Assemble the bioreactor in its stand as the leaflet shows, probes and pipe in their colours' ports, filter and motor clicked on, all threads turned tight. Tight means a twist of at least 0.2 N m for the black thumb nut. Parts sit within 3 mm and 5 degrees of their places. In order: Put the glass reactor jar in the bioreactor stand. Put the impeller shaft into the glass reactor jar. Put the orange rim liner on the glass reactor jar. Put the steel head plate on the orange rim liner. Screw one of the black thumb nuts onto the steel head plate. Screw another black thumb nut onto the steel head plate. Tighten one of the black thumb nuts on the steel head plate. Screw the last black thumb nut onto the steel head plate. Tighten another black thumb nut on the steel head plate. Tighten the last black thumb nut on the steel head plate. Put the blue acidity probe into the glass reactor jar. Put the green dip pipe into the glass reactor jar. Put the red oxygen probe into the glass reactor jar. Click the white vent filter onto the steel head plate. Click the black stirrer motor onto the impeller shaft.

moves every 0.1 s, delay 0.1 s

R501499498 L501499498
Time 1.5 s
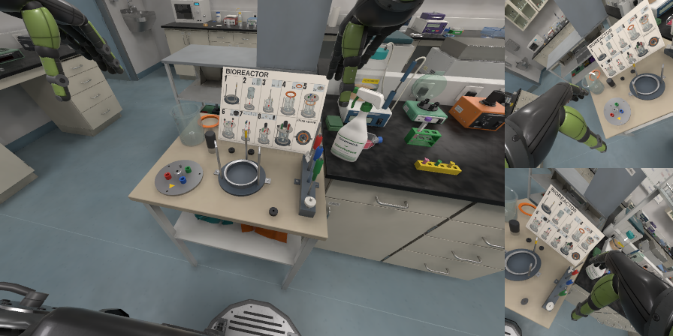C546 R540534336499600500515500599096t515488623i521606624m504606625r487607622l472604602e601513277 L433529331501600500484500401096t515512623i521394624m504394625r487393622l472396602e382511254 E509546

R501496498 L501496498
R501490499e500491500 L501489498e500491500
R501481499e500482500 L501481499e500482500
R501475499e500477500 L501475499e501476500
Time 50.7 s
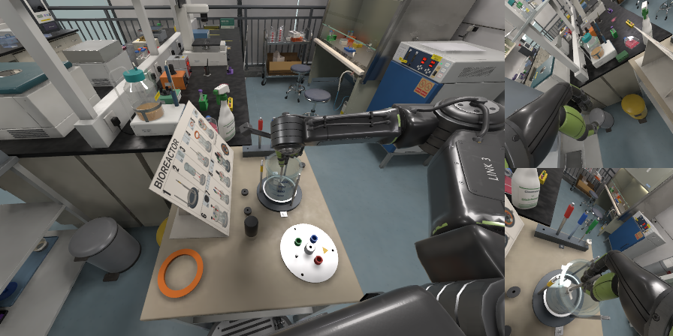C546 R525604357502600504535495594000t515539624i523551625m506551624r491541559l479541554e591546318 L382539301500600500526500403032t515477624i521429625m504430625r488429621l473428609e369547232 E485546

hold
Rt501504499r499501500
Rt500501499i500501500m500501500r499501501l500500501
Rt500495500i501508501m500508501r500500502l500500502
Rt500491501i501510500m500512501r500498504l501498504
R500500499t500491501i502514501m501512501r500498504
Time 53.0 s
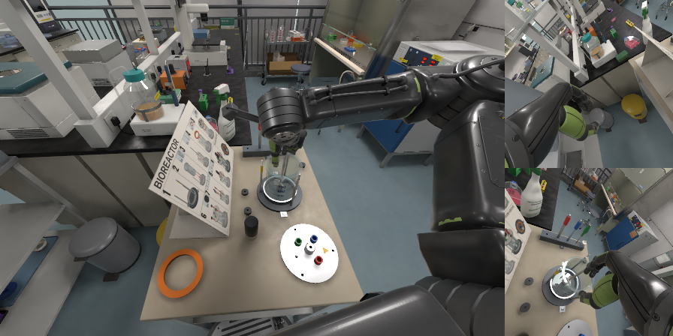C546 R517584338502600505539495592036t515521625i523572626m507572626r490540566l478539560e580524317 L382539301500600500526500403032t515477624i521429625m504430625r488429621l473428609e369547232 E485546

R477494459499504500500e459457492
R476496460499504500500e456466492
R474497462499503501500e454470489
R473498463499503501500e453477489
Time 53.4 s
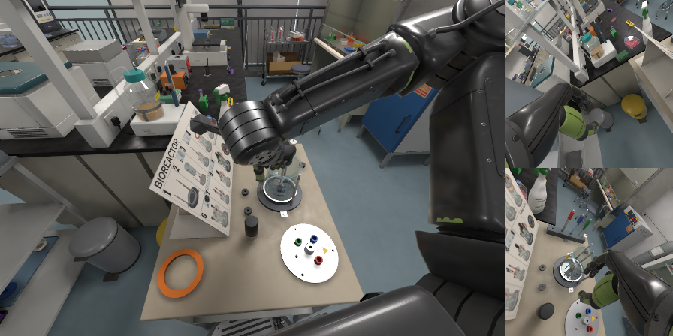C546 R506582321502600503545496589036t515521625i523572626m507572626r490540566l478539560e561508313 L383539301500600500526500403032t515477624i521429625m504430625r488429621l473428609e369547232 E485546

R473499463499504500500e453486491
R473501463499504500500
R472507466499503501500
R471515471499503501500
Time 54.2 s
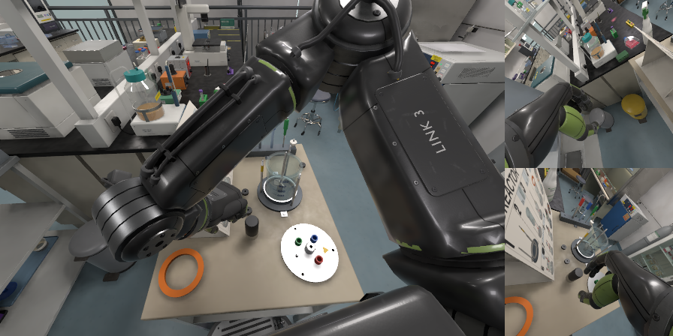C546 R481595297501600501555498584036t515521625i523572626m507572626r490540566l478539560e523522315 L383540302500600500526500403032t515477624i521429625m504430625r488429621l473428609e370547232 E485546

R479540498500503501500e476566511
R479540497500503501500e479566505
R479541497500504501500e482563499
R479541497500504502500e484556493
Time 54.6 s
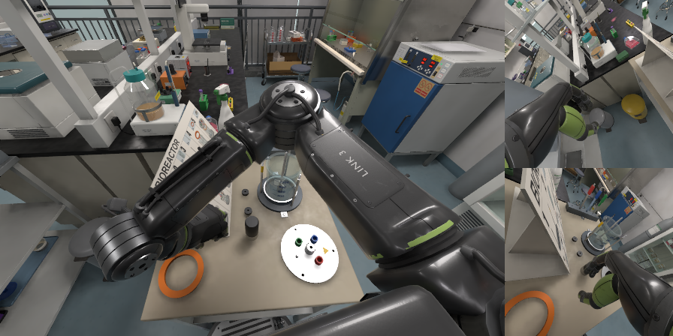C546 R471613296501600500559499581036t515521625i523572626m507572626r490540566l478539560e514550317 L383540301500600500526500403032t515477624i521429625m504430625r488429621l473428609e370547232 E485546

R479540498500503502500e485548489
R480538498500503501500e487542487
R484531499e489532487
R489522499500502501500e493522490
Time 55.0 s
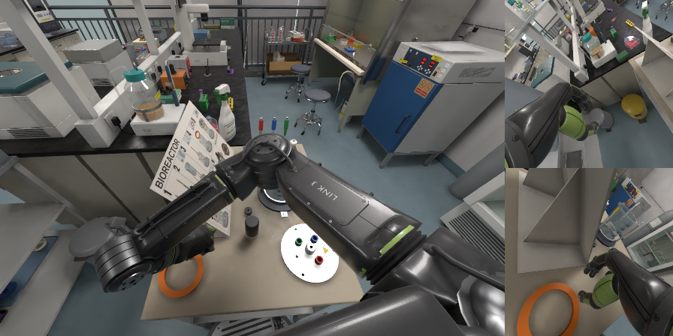C546 R462630295501600500563500577036t515521625i523572626m507572626r490540566l478539560e509568312 L383539301500600500526500403032t515477624i521429625m504430625r488429621l473428609e370547232 E485546

R495511500e496512494
R499503500
hold
hold
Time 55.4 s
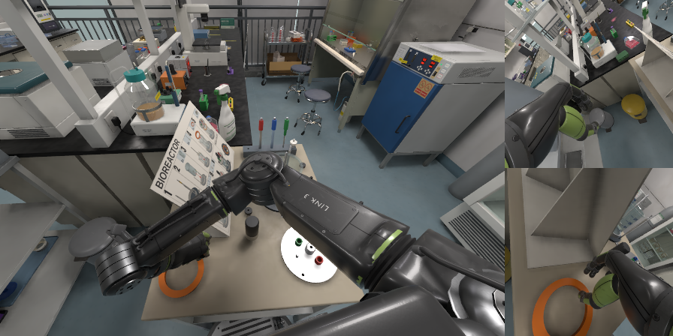C546 R460635295500600500564500577036t515521625i523572626m507572626r490540566l478539560e508571311 L383540301500600500526500403032t515477624i521429625m504430625r488429621l473428609e370547232 E485546

hold
R500509501e499509497
R498520502e499518494
R499521500e499519493
R500514499e501514495
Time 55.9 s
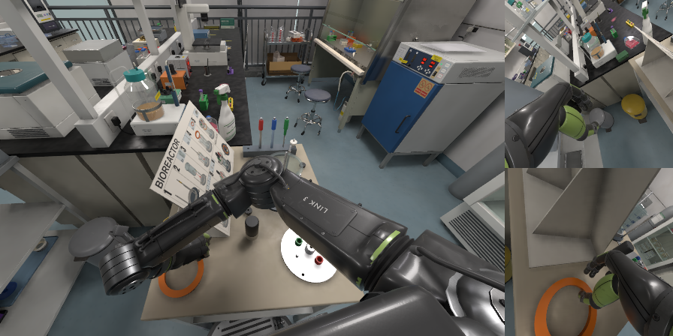C546 R459640296500600500564500577036t515521625i523572626m507572626r490540566l478539560e508576309 L383539301500600500526500403032t515477624i521429625m504430625r488429621l473428609e370547232 E485546

R501507499
hold
hold
Rt500506500i500494500m500494500
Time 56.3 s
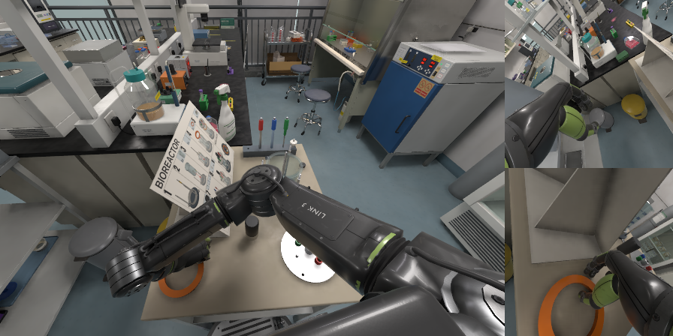C546 R459643296500600500564500577036t515521624i523572626m507572626r490540566l478539560e509579309 L383539301500600500526500403032t515477624i521429625m504430625r488429621l473428609e370547232 E485546

hold
Ri500494500m500494500
R502500500t500506500i500494500m500494500
Rt500505500i500494500m500494500
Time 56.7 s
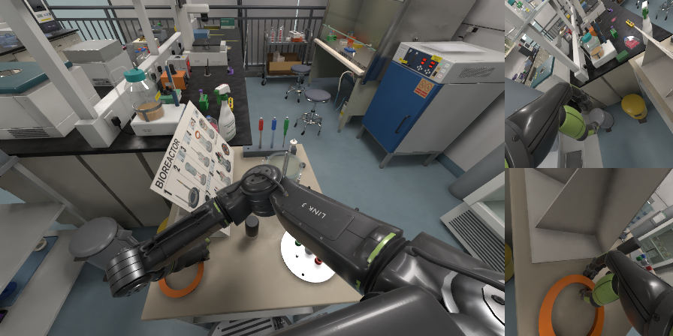C546 R459643296499600500564500577024t515526625i524565626m507565626r490540566l478539560e509579309 L383539301500600500526500403032t515477624i521429625m504430625r488429621l473428609e370547232 E485546

Rt500506500i500494500m500494500
Rt500506500i500493500m500494500
Rt500507499i500493499m500494499
Rt500508499i500493499m500494499
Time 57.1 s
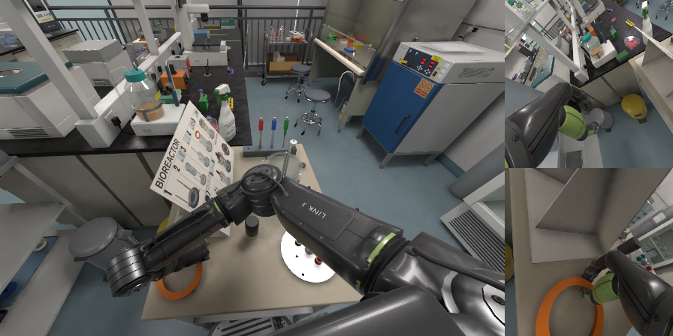C546 R459643296499600500564501577013t515529625i524557626m507558626r490540566l478539560e509579309 L383539301500600500526500403032t515477624i521429625m504430625r488429621l473428609e370547232 E485546

Rt500505499i500498499m499499499
Rt501511497i499496498m499497498r500500499l501500499
Rt502518494i498493497m499494497r500500497l501500497
Rt502521493i498491497m500492496
Rr500500497l501500497
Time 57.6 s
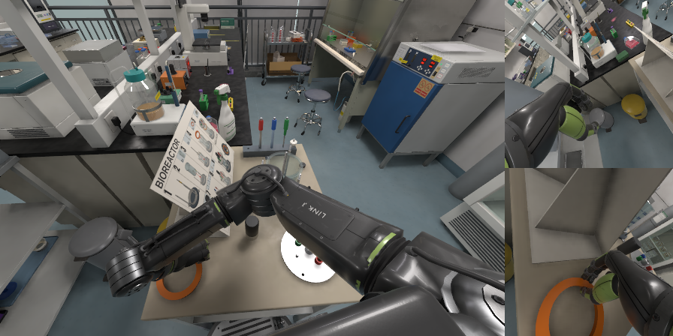C546 R459643296499600500564501577010t515532625i524556626m506557625r490540564l479539557e509579309 L383539301500600500526500403032t515477624i521429625m504430625r488429621l473428609e370547232 E485546

Rt502519494i498490496m499491496r500500497l501501497
hold
Rr500500497l500500498
Rl500500498
Rr500501497l500500498
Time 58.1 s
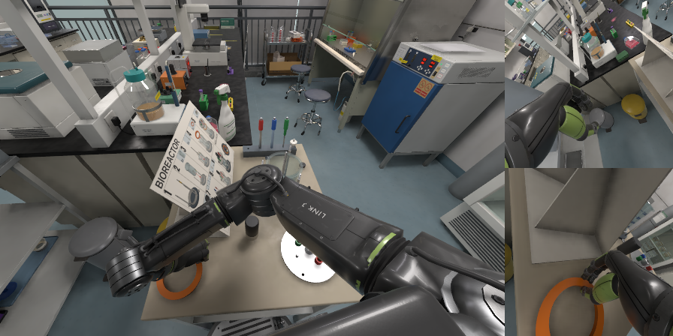C546 R459643296499600500564500577010t515531625i524556625m506556625r490540559l479540554e509579309 L383539301500600500526500403032t515477624i521429625m504430625r488429621l473428609e370547232 E485546

R502495499
R502487499
R501474500501501500500r499501499l500501499
R501463500501502500500
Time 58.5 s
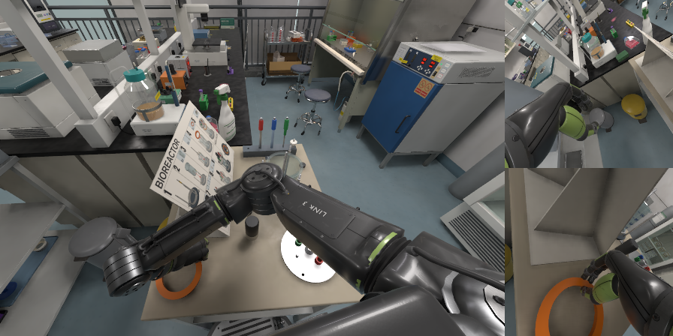C546 R459638296500600500565500576010t515531625i524556625m506556625r490541557l479540552e508575310 L383539301500600500526500403032t515477624i521429625m504430625r488429621l473428609e370547232 E485546

R502455499500503500500
R502452498500503500500m500492497r500501499l500501499
R501452499500503500500
R501452499500504500500
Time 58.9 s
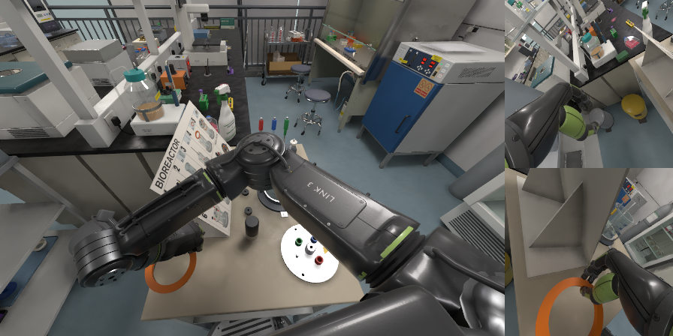C546 R459618296499600501568500573010t515531625i524556625m506557626r490542556l478541551e507555312 L383539301500600500526500403032t515477624i521429625m504430625r488429621l473428609e370547232 E485546

R502452499500504499500
R502452499499503499500
R502452499499503500500
R502452499500504500500
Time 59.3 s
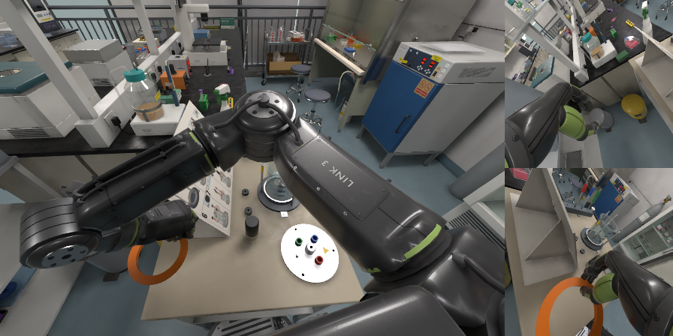C546 R459598296500600500572500570010t515531625i524556625m506556626r490542556l478542551e508536310 L383539301500600500526500403032t515477624i521429625m504430625r488429621l473428609e370547232 E485546

R505453501500504500500
R510455505500504500500
R519463513500504500500e521460494
R528475521500504500500e530467500
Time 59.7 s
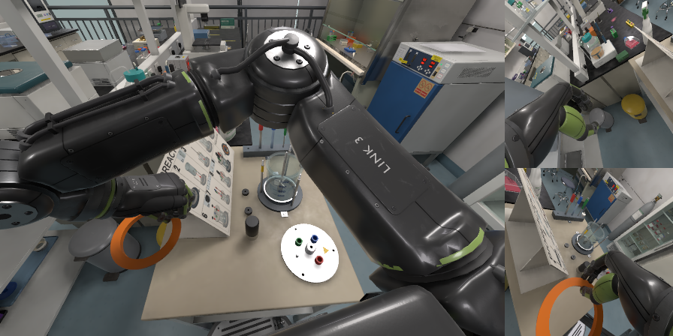C546 R463579299500600501576500565010t515531625i524556625m506556626r490542556l478542551e514518307 L383540301500600500526500403032t515477624i521429625m504430625r488429621l473428609e370547232 E485546

R535486527500504500500e535482509
R538494529500504500500e536494515
R538498529500504500500e536492511
R537500528500504500500e535482501
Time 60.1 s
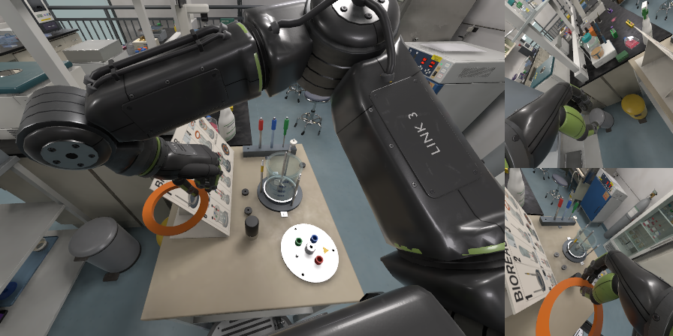C546 R478576311499600500580500561010t515531625i524556625m506556626r490542556l478542551e530512311 L383539301500600500526500403032t515477624i521429625m504430625r488429621l473428609e370547232 E485546

R537499527500503500500e533475492
R538499527500503499500e530473487
R538499528500504500500e529481490
R538498529500504500500e531493498
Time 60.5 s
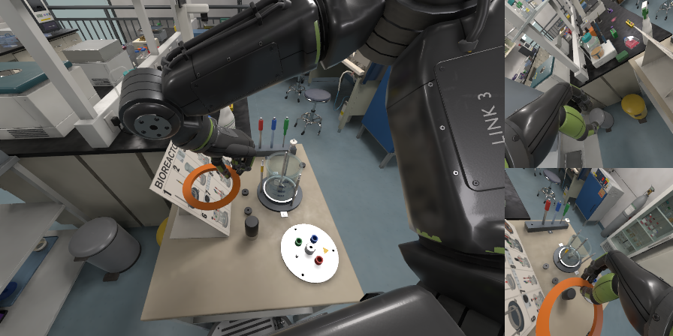C546 R494576324499600501583500556010t515531625i524556625m506556626r490542556l478542551e545501308 L383539301500600500526500403032t515477624i521429625m504430625r488429621l473428609e370547232 E485546

R538499530500504500500e532502504
R538500530500504500500e532505505
R537501529500503500500e530506505
R537503528500503500500e529508504
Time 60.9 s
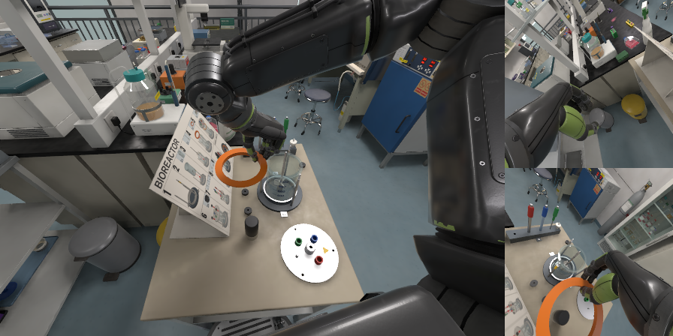C546 R509576337499600500585501552010t515531625i524556625m506556626r490542556l478542551e559503309 L383539301500600500526500403032t515477624i521429625m504430625r488429621l473428609e369547232 E485546

R536506527500504500500e527509504
R536509527501504500500e526513505
R536511528501503500500e526517506
R536514527500503500500
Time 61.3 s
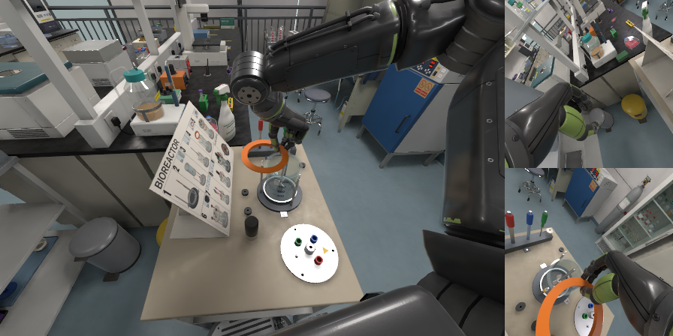C546 R525580350499600500588501548010t515531625i524556625m506556626r490542556l478542551e571508311 L383539301500600500526500403032t515477624i521429625m504430625r488429621l473428609e369547232 E485546

R535515527500504500500
R534516526501504500500
R527518521501503500500
R517520512
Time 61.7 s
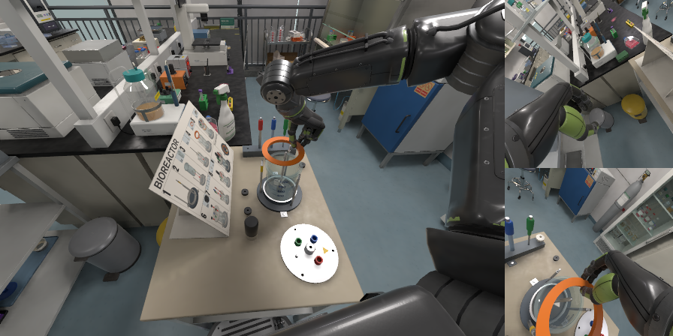C546 R538588361499600500590501543010t515531625i524556625m506556626r490542556l478542551e579515313 L382539301500600500526500403032t515477624i521429625m504430625r488429621l473428609e369547231 E485546

R508520505e505517507
R503519501e503517508
R501513500e501510505
R500505499e499503502
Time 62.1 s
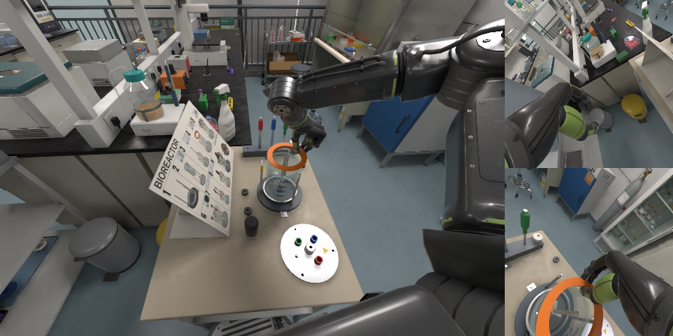C546 R540596363500600500590500543010t515531625i524556625m506556626r490542556l478542551e580521315 L383539301500600500526500403032t515477624i521429625m504430625r488429621l473428609e369547231 E485546

Re500502501
hold
hold
Rm499491496r500501499
hold
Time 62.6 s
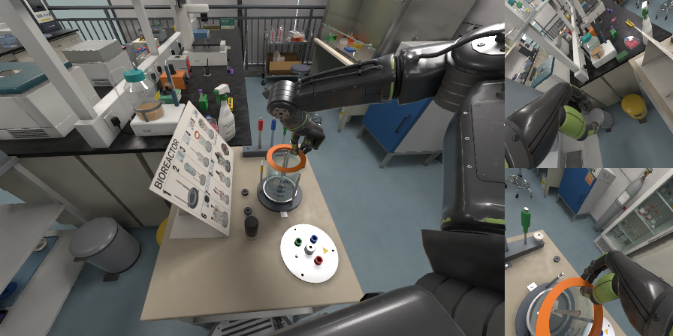C546 R540596363500600501590500543010t515531625i524556625m506556626r490542556l478542551e581522316 L383539301500600500526500403032t515477624i521429625m504430625r488429621l473428609e369547231 E485546

hold
R501503500499500501500
R500508501498500501500
R500510501498500500500
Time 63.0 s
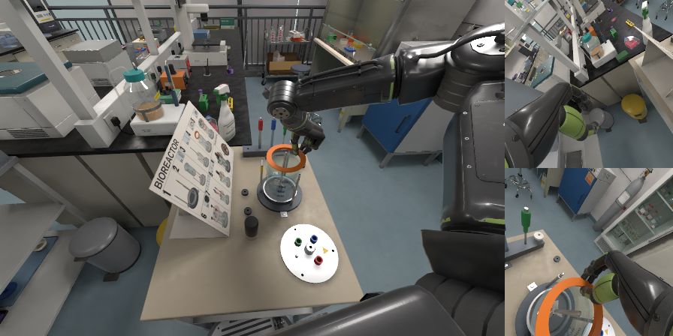C546 R540597363499600500590501543010t515531625i524556625m506556626r490543556l478542551e580523316 L382539301500600500526500403032t515477624i521429625m504430625r488429621l473428609e369547231 E485546

R500509501498500500500
R500507501
R500506500
R501505499
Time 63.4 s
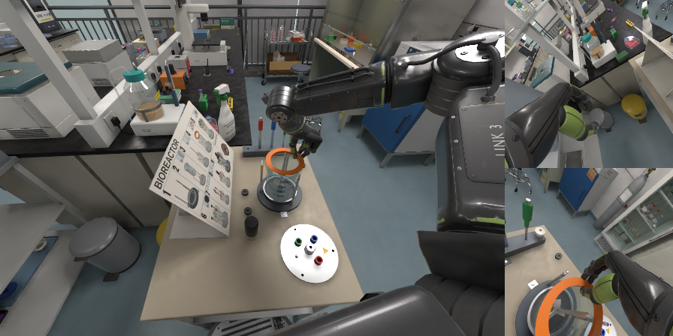C546 R540601364499600497590502543010t515531625i524556625m506556626r490543556l478542551e579525318 L383539301500600500526500403032t515477624i521429625m504430625r488429621l473428609e369547231 E485546

R502506499
R502506499e502510503
R501505499e503512503
R501503499
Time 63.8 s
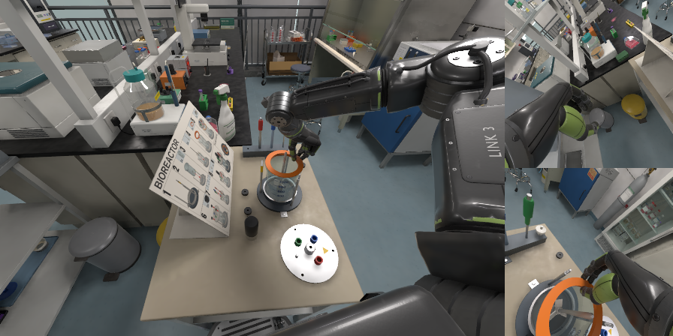C546 R540604364499600497590502543010t515531625i524556625m506556626r490543556l478542551e580528319 L383539301500600500526500403032t515477624i521429625m504430625r488429621l473428609e369547232 E485546

hold
R501500499
hold
Rt502515496i498493498m500493497
Rt501505499i499497499m500498499
Rt500499500i500501500m500501500
Rt500497500i500503500m500503500
Rt500495500i500505500m500505500
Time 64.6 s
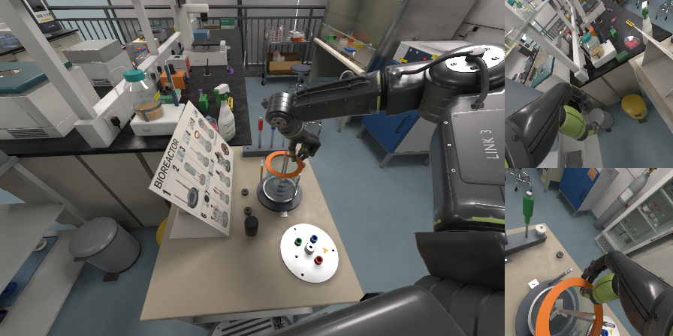C546 R540604364499600497590502543013t515530625i524557626m506557626r490543556l478542551e580528319 L382539301500600500526500403032t515477624i521429625m504430625r488429621l473428609e369547232 E485546

Rt500495500i500509500m500509500r500498504l500499504
Rt500499500i500507500m500507500r500499503l500499503
Rt500502500m500503500r500498506l501498505
Rl500500503
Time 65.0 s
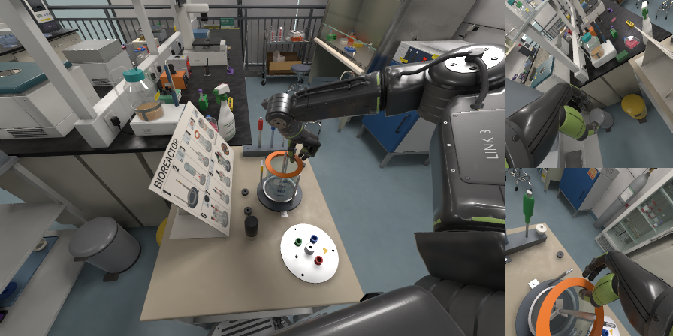C546 R540605364499600497590502543025t515526625i524565625m506566626r490542559l478540554e580528319 L383539301500600500526500403032t515477624i521429625m504430625r488429621l473428609e369547232 E485546

Rl500500503
Rr500500502l500500503
Rr500500502l500500502
Rr500500502
R501497499t500496500i500504500m500505500r500500502l501500501
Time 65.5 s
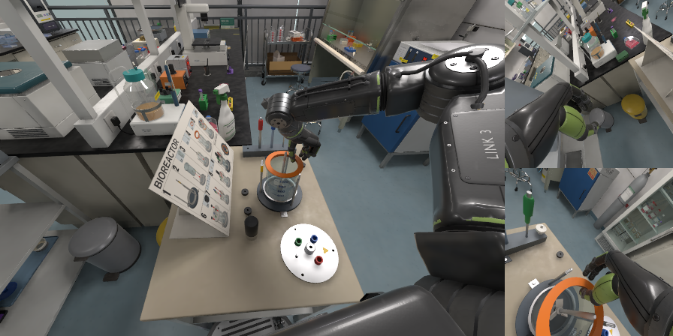C546 R540605364499600497590502543023t515528625i524566625m506565626r490540564l478540558e580528319 L383539301500600500526500403032t515477624i521429625m504430625r488429621l473428609e369547232 E485546

R501486499r500500502
R501474499t500496499
R501468499l500499501
R501469499
